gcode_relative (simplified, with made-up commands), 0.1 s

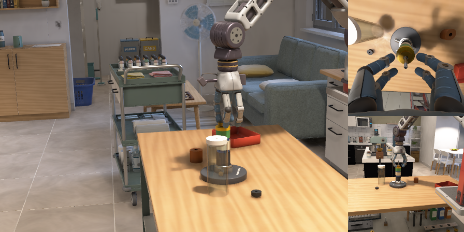R 775 307 175, 0 0 -100, 11 -99 0, 45, tips 19 -31 146, 18 30 147, -18 28 146, -18 -28 146. Camera 1114 1885 572, -11 -97 -23, -99 12 -3

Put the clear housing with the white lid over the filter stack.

G91 G1 X0.0 Y0.0 Z8.5 A0.0 B0.0 C0.0 S54.9
M100 (thumb) 0.0 -3.3 -0.4
M100 (index) 0.0 3.2 0.0
M100 (middle) 0.0 3.5 -0.1
M100 (ring) 0.0 -4.0 -0.1
